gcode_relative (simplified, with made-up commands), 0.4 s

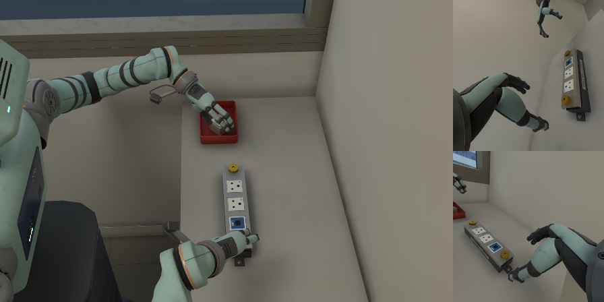R 493 -64 163, -3 50 -87, 96 27 12, 70, tips 13 -2 104, 18 80 105, 4 81 105. L 495 281 163, 47 -17 -86, -52 74 -43, 70, tips 13 2 104, 18 -81 105, 3 -81 105. Base. Camera 445 -576 1011, 6 67 -74, 100 -8 1

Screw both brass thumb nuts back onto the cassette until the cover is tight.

M2
